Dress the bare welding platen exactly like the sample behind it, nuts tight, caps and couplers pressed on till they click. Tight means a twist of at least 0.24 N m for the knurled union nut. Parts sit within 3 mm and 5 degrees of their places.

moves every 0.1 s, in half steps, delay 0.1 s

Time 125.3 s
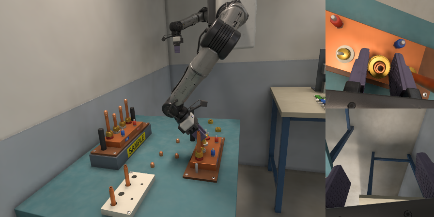C517 R524528684500600500507500600094e589462730 L532603466564576490484500401031e543504438

L498540501
L500530500
L500516500
hold
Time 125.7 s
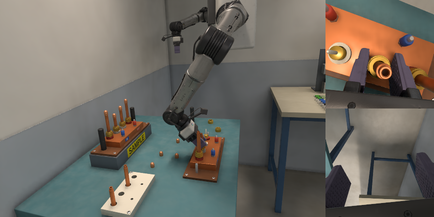C517 R524528684500600500507500600094e589463730 L532610466564576490484500401031e539508441

hold
L500500500500524500500
L499500498500554500500
L498500496500584500500
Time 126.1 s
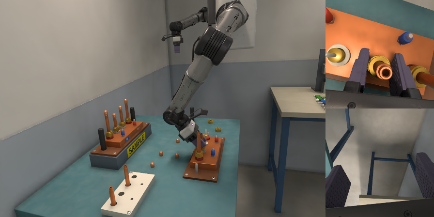C517 R524528684500600500507500600094e589463730 L532611466562576482472500404031e539509441

L498500494500606500500e475506517
L496500495500618500500
L494500496500618500500e502512504
L492500497500618500500e527518491
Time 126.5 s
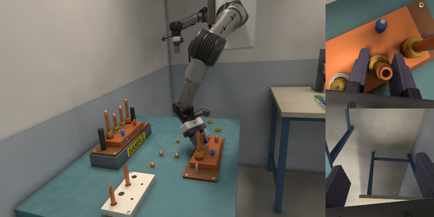C517 R524528684500600500507500600094e589463730 L531611464532576444413500450031e534510444

L493500499500618500500e544516481
L492500501500620500500e558508473
L492500501500620500500e567496467
L493500503500618500500e568482465
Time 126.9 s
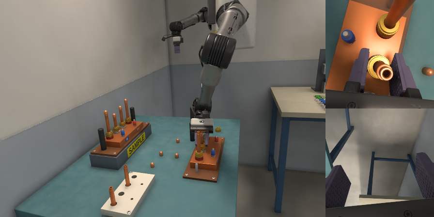C517 R524528684500600500507500600094e589463730 L530611464478577440406499534031e542513441

L493500505500618500500e564470466
L494500507498620501500e564460466
L495500509498620501500
L497500508498612501500
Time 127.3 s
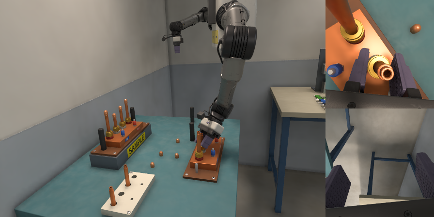C517 R524528684500600500507500600094e589462730 L529611465439576478465499594031e556507434

L498498510498604501500
L499498509498592501500
L501498506498576501515
L500500504498548501510
